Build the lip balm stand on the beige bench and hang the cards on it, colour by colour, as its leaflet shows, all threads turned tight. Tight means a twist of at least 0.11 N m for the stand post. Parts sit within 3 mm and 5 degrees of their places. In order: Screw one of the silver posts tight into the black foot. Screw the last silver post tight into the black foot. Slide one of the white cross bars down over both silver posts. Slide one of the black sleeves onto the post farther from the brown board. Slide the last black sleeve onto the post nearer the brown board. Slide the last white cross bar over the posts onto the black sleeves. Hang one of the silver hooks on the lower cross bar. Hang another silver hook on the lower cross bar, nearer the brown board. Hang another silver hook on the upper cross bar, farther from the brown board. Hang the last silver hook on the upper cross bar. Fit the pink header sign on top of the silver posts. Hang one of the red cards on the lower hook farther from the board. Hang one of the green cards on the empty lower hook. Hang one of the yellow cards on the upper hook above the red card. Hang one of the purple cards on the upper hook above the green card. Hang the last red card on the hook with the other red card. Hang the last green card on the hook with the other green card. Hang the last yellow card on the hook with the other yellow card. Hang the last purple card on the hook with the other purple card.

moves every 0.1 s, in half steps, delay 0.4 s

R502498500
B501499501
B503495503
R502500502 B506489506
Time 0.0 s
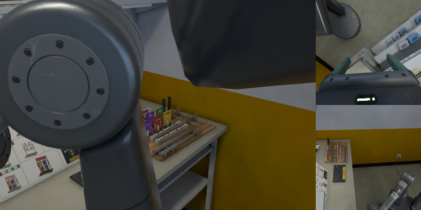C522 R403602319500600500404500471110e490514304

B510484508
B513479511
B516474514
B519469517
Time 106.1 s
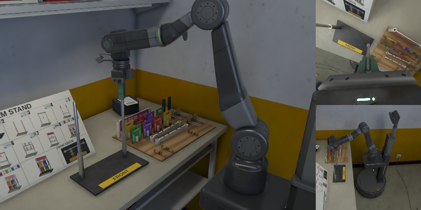C522 R470609527500600500516500599011e545520482

R504500500500418500500
R504498500500400500500
R502498498500398500500
R502498498500398500500
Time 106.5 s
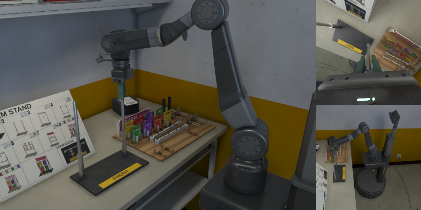C522 R469609527500600500509500600020e545520482

R502498500498396500500
R502498500498396502500
R502500500500398502500
R504498498500398500500
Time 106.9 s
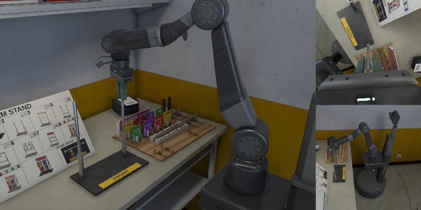C522 R470609527500600500439500579020e545520482

R502498498500398500500
R502500500500398500500
R502500500500398500500
R502498500500396500500
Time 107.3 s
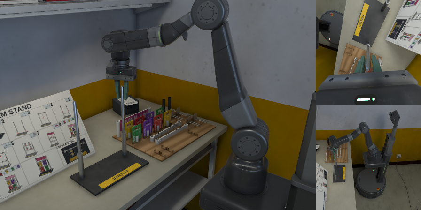C522 R470609527500600500401500512020e545519482

R502498498500396502500
R504498498500398502500
R504498500500398500500
R502498500500398500500
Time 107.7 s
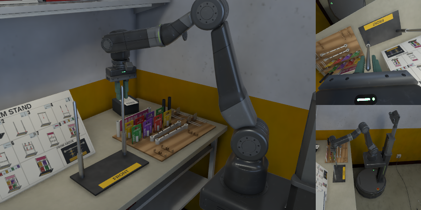C522 R470609527500600500421500439020e544520482

R502498500500398500500
R502498498500398500500
R502500498500396500500
R502500500500396502500
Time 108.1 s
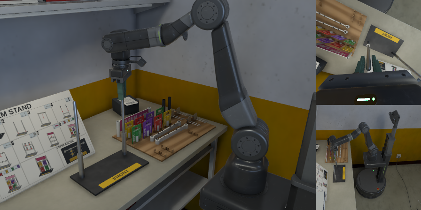C522 R470609527500600500488500401020e545520482

R502498500500398502500
R504498500500398500500
R502498498502398500500
R502498498500398502500
